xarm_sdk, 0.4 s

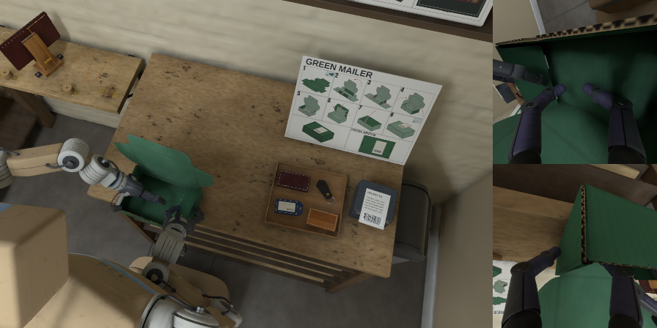R 353 -89 900, 66 13 -74, -21 98 -1, 44, tips 0 -31 146, 0 30 147. L 355 13 889, 4 -61 -79, 12 79 -60, 26, tips 0 20 146, 0 -22 147. Base. Camera 69 -373 2073, 38 12 -92, 29 -96 0
right.set_servo_cartesian([353.1, -88.6, 900.4, -179.1, 42.5, -167.3])
right.set_gripper_position(295)
right.move_thumb(0.0, -30.7, 146.2)
right.move_index(0.0, 29.7, 146.9)
left.set_servo_cartesian([355.5, 13.4, 888.6, -143.1, 6.1, 175.7])
left.set_gripper_position(173)
left.move_thumb(0.0, 20.5, 145.5)
left.move_index(0.0, -21.8, 146.6)
base.move(0.0, 0.0, 0.0)

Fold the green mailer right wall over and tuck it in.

right.set_servo_cartesian([353.4, -90.3, 897.6, -178.3, 42.0, -167.5])
right.set_gripper_position(277)
right.move_thumb(0.0, -30.0, 146.1)
right.move_index(0.0, 27.7, 146.9)
left.set_servo_cartesian([354.8, 15.5, 882.1, -143.5, 6.0, 175.7])
left.set_gripper_position(314)
left.move_thumb(0.0, 41.1, 149.2)
left.move_index(0.0, -21.5, 146.6)
base.move(0.0, 0.1, 0.0)
